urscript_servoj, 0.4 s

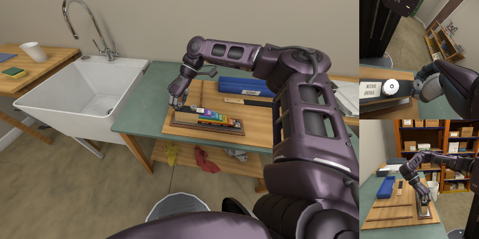R joints 103 36 -103 84 138 -78 -82, 467 -76 960, 0 1 -100, -56 83 1, 19, tips 13 23 104, 20 55 105, 5 55 105, -8 33 51, -18 33 46. Torso joints 589. Base. Camera 126 -16 1304, 61 -11 -79, -18 -98 0
servoj([1.7983, 0.6265, -1.8050, 1.4735, 2.4106, -1.3676, -1.4389])
rq_move(195)
set_thumb([0.013, 0.023, 0.104])
set_index([0.020, 0.055, 0.105])
set_middle([0.005, 0.055, 0.105])
set_ring([-0.008, 0.033, 0.051])
set_little([-0.018, 0.033, 0.046])
set_torso([0.589])
set_base([0.000, 0.000, 0.0000])

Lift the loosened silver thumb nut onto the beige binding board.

servoj([1.8255, 0.6025, -1.8409, 1.4495, 2.4384, -1.3893, -1.4880])
rq_move(242)
set_thumb([0.012, 0.034, 0.101])
set_index([0.020, 0.052, 0.104])
set_middle([0.005, 0.048, 0.102])
set_ring([-0.008, 0.033, 0.048])
set_little([-0.018, 0.034, 0.044])
